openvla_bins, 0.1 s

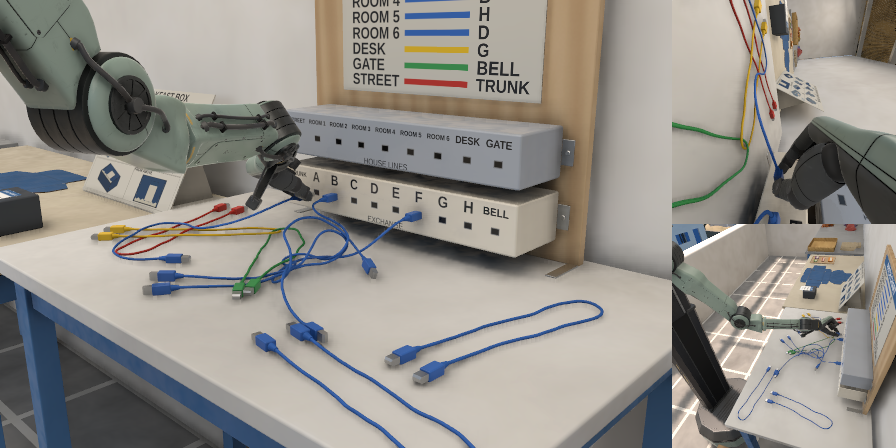R -67 -57 1262, 52 44 73, -67 -32 67, 2, tips 18 42 148, 21 71 151, 8 54 75, -13 52 68. Base. Camera 366, -2 -96 -27

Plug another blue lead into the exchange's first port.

128 128 130 128 126 128 0 128 128 128 128 128 128 128 128 128 128 127 129 128 128 128
